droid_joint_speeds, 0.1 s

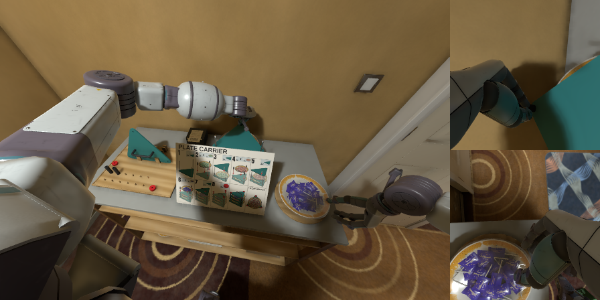R joints 74 72 -87 121 74 -69 162, 523 -287 112, 27 65 -71, -26 -66 -70, 48, tips 21 24 153, 30 92 155, 6 93 155. L joints 95 42 -104 91 33 -50 36, 853 218 181, 34 43 -84, -85 52 -8, 0, tips 21 -47 153, 24 -70 155, 9 -54 93. Torso joints 557. Base. Head 22 46. Camera 119 30 708, 65 26 -72, 37 -93 0

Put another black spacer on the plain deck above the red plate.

[0.00, 0.00, 0.00, 0.00, 0.00, 0.00, 0.00, 0.60, 0.000, 0.000, 0.000, 0.000, 0.000, 0.000, 0.000, 0.000, 0.000, -0.05, 0.01, 0.06, 0.03, -0.13, -0.03, 0.17, 0.91, -0.001, 0.036, 0.000, -0.005, -0.046, -0.002, 0.000, 0.000, 0.000, 0.000, 0.000, 0.000, 0.00, 0.00, 0.00]
